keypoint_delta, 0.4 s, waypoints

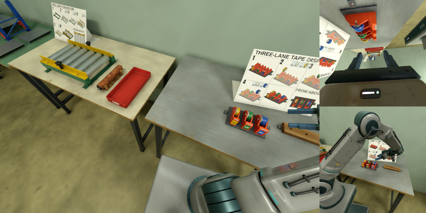R 554 490 292, -73 57 37, -45 0 -89, 64. Base. Camera 664, 0 81 58, 100 0 0

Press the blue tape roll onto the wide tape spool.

R501491491499499500499498500 B500500500
